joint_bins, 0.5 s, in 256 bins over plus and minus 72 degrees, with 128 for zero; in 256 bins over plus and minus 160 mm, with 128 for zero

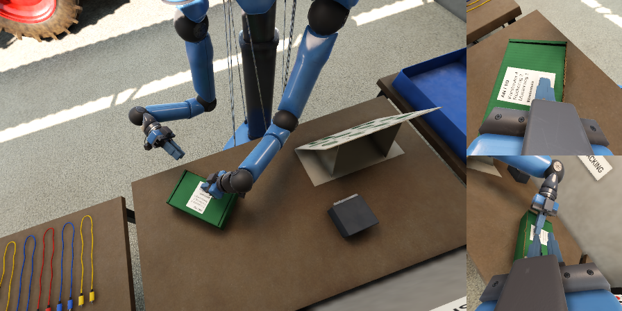R joints 48 0 124 80 -107 -111, 427 -290 996, 60 74 -30, 63 -20 75, 16. L joints -29 30 78 43 -89 -80, 519 -199 898, -11 -71 -69, -92 34 -21, 0. Torso joints 617. Base. Camera 780 25 1717, -44 -13 -89, -7 99 -11

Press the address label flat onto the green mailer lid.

128 132 132 131 126 136 152 135 133 143 132 109 137 102 128 128 128 128
